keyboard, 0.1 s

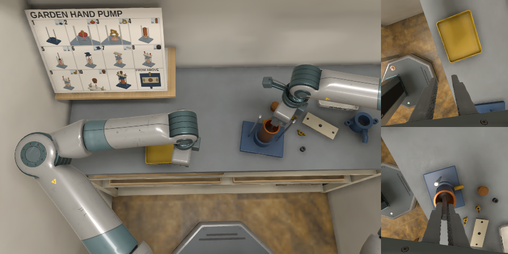R 287 899 361, 0 100 0, 55 0 83, 11. L -20 906 242, 0 100 0, 16 0 99, 31. Base. Camera 1916, 0 94 35, 100 0 0

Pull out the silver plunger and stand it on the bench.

R> r5 x11
